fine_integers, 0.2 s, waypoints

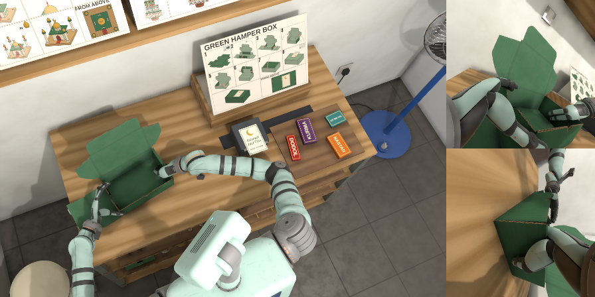R 564 -11 25, 62 4 -79, -9 100 -2, 3, tips 9 30 103, 16 45 103, 3 46 104. L 513 186 73, 9 -98 -19, -98 -6 -17, 81, tips 13 22 96, 18 -97 99, 4 -102 98. Base. Camera -23 136 1604, 32 -23 -92, -46 -88 6
56357,-1119,2498,-1147,24711,162,318,904,2966,10336,1627,4505,10281,283,4583,10396,51320,18640,7311,13277,-14460,12910,8060,1328,2243,9612,1760,-9695,9910,450,-10152,9785,0,0,0

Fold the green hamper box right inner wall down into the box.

56306,-1136,1519,-1572,24137,252,0,1766,6625,8146,1690,2754,9301,416,3546,9789,51355,18633,7206,13290,-14429,12883,8060,1281,2316,9623,1754,-9736,9885,372,-10193,9814,0,8,0
